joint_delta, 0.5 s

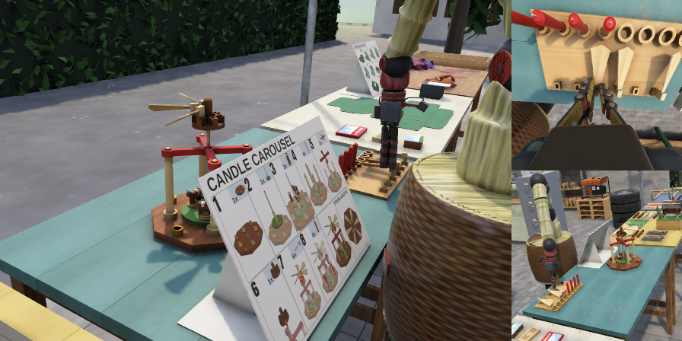R joints 75 18 45 89 -8 31 -53, 145 -492 65, -9 3 -100, -25 -97 -1, 10. Torso joints 318. Base. Camera 352 740 500, 13 -92 -38, -99 -16 5

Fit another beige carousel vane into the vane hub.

R481418466551513550352490 B500500500
